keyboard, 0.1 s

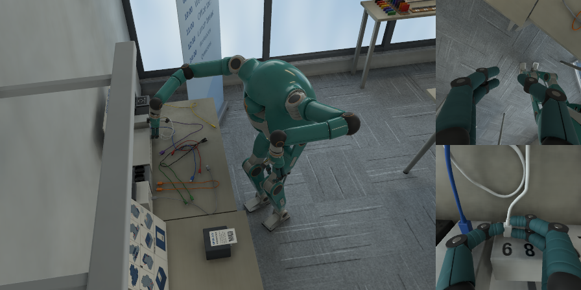R -454 1533 1722, -20 98 -2, 22 2 -97, 7, tips 0 -14 129, 12 10 131, -12 11 131. L 185 1325 1189, -4 100 4, -57 -6 82, 30, tips 0 24 145, 12 -23 146, -12 -23 146. Base. Camera 2312, -3 69 73, 100 5 0

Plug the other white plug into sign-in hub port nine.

R> w1 z12 thumb 0 -1 0 index 0 2 0 middle 0 2 0 L> x1
